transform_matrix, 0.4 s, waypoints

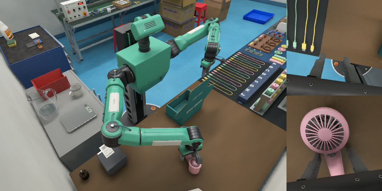R 633 -216 25, 1 0 -100, -36 -93 0, 61. L 352 319 140, 0 0 -100, 2 -100 0, 40. Base. Camera 801 -633 931, -54 43 -72, 66 75 -5
right matrix: 0.931 -0.365 0.008 0.633 -0.365 -0.931 0.000 -0.216 0.007 -0.003 -1.000 0.025; gripper: 0.061
left matrix: 1.000 0.018 0.004 0.352 0.018 -1.000 0.004 0.319 0.004 -0.004 -1.000 0.140; gripper: 0.040
base: 0.000 0.000 0.000

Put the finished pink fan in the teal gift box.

right gripper: 0.049
left matrix: 1.000 0.018 0.005 0.352 0.018 -1.000 0.004 0.319 0.005 -0.004 -1.000 0.140
